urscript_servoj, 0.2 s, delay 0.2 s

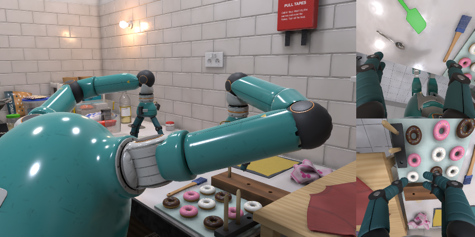R joints 122 100 -66 124 113 -97 -19, 412 -294 939, 4 2 -100, 27 96 2, 30, tips 0 -24 145, 12 23 146, -12 22 147. L joints 131 64 -76 100 -72 97 -24, 509 134 940, 0 0 -100, 0 -100 0, 126, tips 0 75 145, 12 -74 147, -12 -74 147. Torso joints 325. Base. Camera -410 -654 1246, 81 56 -19, 57 -82 -2
servoj([2.1237, 1.7457, -1.1567, 2.1657, 1.9681, -1.6873, -0.3326]) # right
rq_move(195) # right
set_thumb([0.000, -0.024, 0.145]) # right
set_index([0.012, 0.023, 0.146]) # right
set_middle([-0.012, 0.022, 0.147]) # right
servoj([2.2924, 1.1220, -1.3195, 1.7382, -1.2496, 1.6970, -0.4176]) # left
rq_move(0) # left
set_thumb([0.000, 0.075, 0.145]) # left
set_index([0.012, -0.074, 0.147]) # left
set_middle([-0.012, -0.074, 0.147]) # left
set_torso([0.325])
set_base([0.000, 0.000, 0.0000])

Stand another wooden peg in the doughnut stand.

servoj([2.0831, 1.9895, -1.1358, 2.3287, 2.0424, -1.6596, -0.4176]) # right
rq_move(194) # right
set_thumb([0.000, -0.024, 0.146]) # right
set_middle([-0.012, 0.023, 0.147]) # right
servoj([2.2926, 1.1210, -1.3199, 1.7373, -1.2502, 1.6976, -0.4178]) # left
set_base([0.000, 0.000, 0.0001])
